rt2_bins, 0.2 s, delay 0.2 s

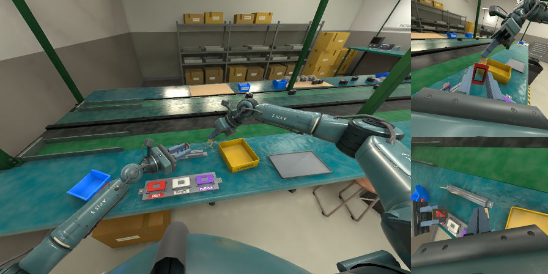R 580 -130 135, 29 54 -79, 54 -77 -33, 1. L 522 -4 132, 51 -85 -12, -86 -51 -3, 29. Base. Head -10 40. Camera 113 -15 533, 75 -14 -64, -18 -98 0

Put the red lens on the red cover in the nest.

0 131 98 117 111 116 133 249 122 139 124 154 138 120 198 128 128 128 128 128
